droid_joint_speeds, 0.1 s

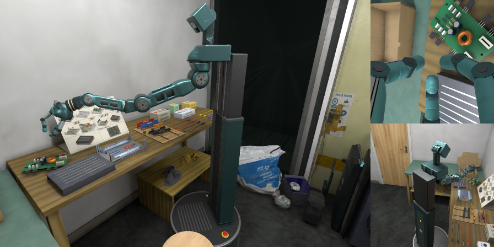R joints -3 63 42 19 -28 161, 851 66 1049, 60 12 -79, -77 -16 -62, 24, tips 0 -21 152, 18 10 153, -17 10 153. Torso joints 640. Base. Camera 388 1072 1422, -20 -91 -35, -98 22 0

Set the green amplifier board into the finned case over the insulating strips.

[-0.01, -0.21, 0.55, -0.19, -0.29, 0.22, 0.83, 0.000, 0.000, 0.000, 0.000, 0.000, 0.000, 0.000, 0.000, 0.000, 0.000, 0.000, 0.000, 0.00]
